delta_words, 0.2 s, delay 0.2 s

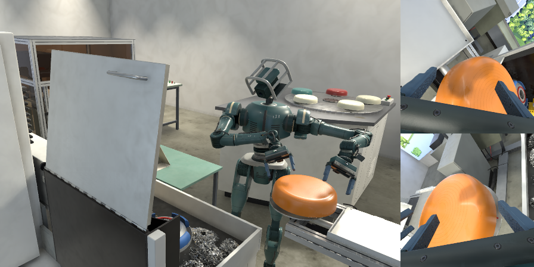R 406 623 1324, 5 55 -83, -85 46 25, 110. L 622 622 1198, -43 64 -64, -88 -46 13, 110. Base. Camera 1747, 1 32 95, 100 -3 0

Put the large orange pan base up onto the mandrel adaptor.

R right 1 down 34 near 34 tipnear 1 tipleft 1 L left 32 down 37 near 24 tipleft 1 B500500500
